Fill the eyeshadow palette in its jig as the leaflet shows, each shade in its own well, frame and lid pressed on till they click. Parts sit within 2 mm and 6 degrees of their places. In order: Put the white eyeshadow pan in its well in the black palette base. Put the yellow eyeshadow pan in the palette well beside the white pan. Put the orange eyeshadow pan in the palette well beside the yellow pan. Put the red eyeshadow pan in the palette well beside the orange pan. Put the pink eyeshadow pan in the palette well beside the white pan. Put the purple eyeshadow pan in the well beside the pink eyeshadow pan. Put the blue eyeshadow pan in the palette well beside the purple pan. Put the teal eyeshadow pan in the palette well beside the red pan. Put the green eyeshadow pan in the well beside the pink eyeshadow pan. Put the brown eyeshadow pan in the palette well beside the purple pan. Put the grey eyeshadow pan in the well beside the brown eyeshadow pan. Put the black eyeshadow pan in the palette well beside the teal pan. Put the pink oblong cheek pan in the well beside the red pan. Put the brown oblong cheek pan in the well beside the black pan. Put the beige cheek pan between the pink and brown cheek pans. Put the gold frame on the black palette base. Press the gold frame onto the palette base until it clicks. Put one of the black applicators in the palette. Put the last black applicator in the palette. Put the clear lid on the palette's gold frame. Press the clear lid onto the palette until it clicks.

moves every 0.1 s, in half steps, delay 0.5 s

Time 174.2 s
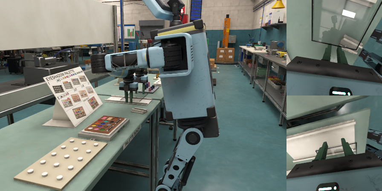C516 R495607634500600499595499470045e540527690 L479608579500600502596501471018e451537506

R467496406 L476496431506502499500
R466494407495500504500 L476494431
R467494408 L478496432
R467494408 L478496432
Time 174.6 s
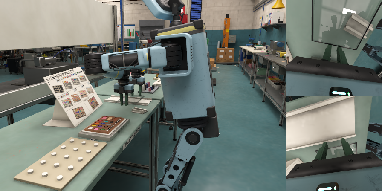C516 R488606614500600499595499470045e523529681 L472607560500600502596501471018e450536488

R468496407 L477496430
R468496407e450504428 L477496430
R467496408 L476496431
R467494408 L476496431
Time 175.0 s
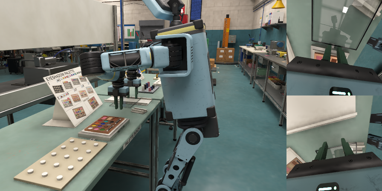C516 R483606599500600499595500470045e508530668 L467607545500600503596501471018e452533469

R467496408 L477496430e544486431
R467496408 L477496430
R467496408 L477498430
R467496408 L477500430
